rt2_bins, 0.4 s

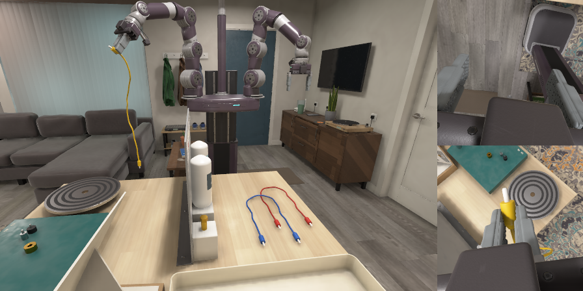R 397 -465 634, 56 -35 -75, -53 -85 0, 15. L 227 391 457, 0 0 -100, 0 -100 0, 94. Base. Camera 1378 -94 540, -94 5 -33, 5 100 -1

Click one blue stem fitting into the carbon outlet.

0 128 128 128 128 128 128 255 128 128 128 128 128 128 0 128 128 128
